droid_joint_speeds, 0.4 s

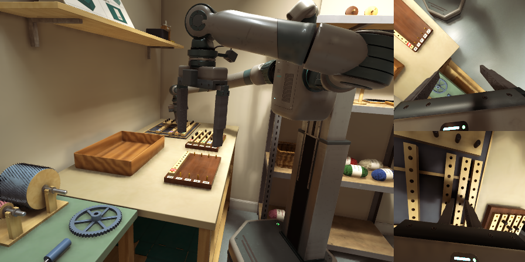R joints 58 66 -67 79 85 -91 -57, 533 -572 820, -19 7 -98, -90 38 20, 31. L joints 97 62 -85 92 -86 101 -119, 603 458 1066, 0 0 -100, -50 87 0, 128. Torso joints 712. Base. Camera 708 1022 1229, -17 -95 -26, -99 16 5

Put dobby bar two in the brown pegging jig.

[-0.13, 0.16, 0.02, 0.33, -0.17, 0.33, 0.20, 0.76, 0.00, 0.00, 0.00, -0.01, 0.00, 0.00, 0.00, 0.00, 0.000, 0.000, 0.000, 0.000]
